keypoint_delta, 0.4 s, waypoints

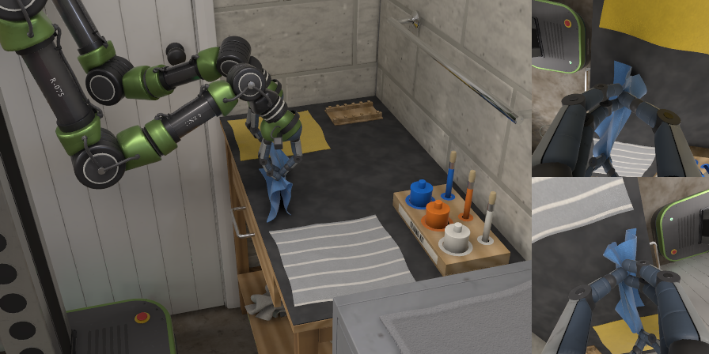R 3 742 1214, -1 100 0, -100 -1 1, 0, tips 0 0 143, 12 11 146, -12 12 142. L -32 741 1379, -1 100 0, 95 1 30, 0, tips 0 6 141, 12 -6 143, -12 0 145. Base. Camera 1649, -2 53 85, 100 5 0

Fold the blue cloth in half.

R534525508501501500501501500t500522485i500477490m500493496 L536525509498501498498500498t500483491i500510495m500519489 B500500500
